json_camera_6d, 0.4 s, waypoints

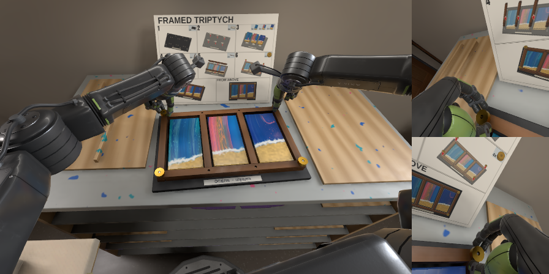R 246 -113 669, 1 65 76, 37 -71 60, 21, tips 16 28 124, 24 65 126, 6 65 125, -10 40 65, -21 39 59. L -140 -88 646, 0 63 77, 80 47 -38, 21, tips 15 -30 124, 24 -65 125, 7 -66 126, -10 -40 65, -21 -39 59. Base. Head -16 50. Camera 494, 0 -64 -77
{"right": {"position": [0.246, -0.113, 0.669], "rotation": [-0.928, -0.276, 0.249, 0.371, -0.711, 0.598], "gripper": 0.021, "thumb": [0.016, 0.028, 0.124], "index": [0.024, 0.065, 0.126], "middle": [0.006, 0.065, 0.125], "ring": [-0.010, 0.040, 0.065], "little": [-0.021, 0.039, 0.059]}, "left": {"position": [-0.140, -0.088, 0.646], "rotation": [0.604, -0.616, 0.506, 0.797, 0.469, -0.381], "gripper": 0.021, "thumb": [0.015, -0.030, 0.124], "index": [0.024, -0.065, 0.125], "middle": [0.007, -0.066, 0.126], "ring": [-0.010, -0.040, 0.065], "little": [-0.021, -0.039, 0.059]}, "base": [0.000, 0.000, 0.000], "head": [-0.272, 0.871]}

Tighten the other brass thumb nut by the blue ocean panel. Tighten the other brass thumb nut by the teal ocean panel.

{"right": {"position": [0.245, -0.115, 0.670], "rotation": [-0.567, -0.627, 0.534, 0.824, -0.435, 0.364], "gripper": 0.004, "thumb": [0.016, 0.038, 0.122], "index": [0.023, 0.059, 0.124], "middle": [0.006, 0.060, 0.124], "ring": [-0.010, 0.040, 0.064], "little": [-0.021, 0.039, 0.057]}, "left": {"position": [-0.141, -0.087, 0.647], "rotation": [0.943, -0.257, 0.212, 0.333, 0.725, -0.603], "gripper": 0.014, "thumb": [0.016, -0.036, 0.123], "index": [0.024, -0.061, 0.125], "middle": [0.007, -0.063, 0.125], "ring": [-0.010, -0.040, 0.065], "little": [-0.021, -0.039, 0.059]}, "base": [0.000, 0.000, 0.000], "head": [-0.270, 0.871]}
